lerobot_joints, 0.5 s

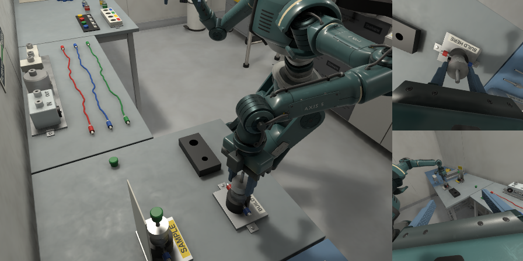R joints 33 24 -1 120 -80 83 -29, 403 -93 307, 11 98 -17, 99 -10 4, 110. L joints 59 104 -71 97 96 -78 27, 297 589 94, 1 0 -100, -55 83 0, 46. Torso joints 398. Base. Camera 453 1041 650, -8 -76 -65, -100 8 2
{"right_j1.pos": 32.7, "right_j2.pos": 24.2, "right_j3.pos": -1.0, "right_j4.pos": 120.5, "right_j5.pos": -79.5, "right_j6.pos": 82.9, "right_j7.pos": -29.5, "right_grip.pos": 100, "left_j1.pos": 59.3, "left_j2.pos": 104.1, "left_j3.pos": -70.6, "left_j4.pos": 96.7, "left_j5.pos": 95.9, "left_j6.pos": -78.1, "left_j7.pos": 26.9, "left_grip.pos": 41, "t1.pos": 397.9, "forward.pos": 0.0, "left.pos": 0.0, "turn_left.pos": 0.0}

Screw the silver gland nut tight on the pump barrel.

{"right_j1.pos": 32.4, "right_j2.pos": 24.2, "right_j3.pos": -1.0, "right_j4.pos": 120.5, "right_j5.pos": -79.6, "right_j6.pos": 82.9, "right_j7.pos": -29.7, "right_grip.pos": 100, "left_j1.pos": 62.8, "left_j2.pos": 103.8, "left_j3.pos": -73.6, "left_j4.pos": 96.8, "left_j5.pos": 94.9, "left_j6.pos": -79.0, "left_j7.pos": -33.4, "left_grip.pos": 32, "t1.pos": 399.6, "forward.pos": -0.1, "left.pos": 0.1, "turn_left.pos": 0.0}
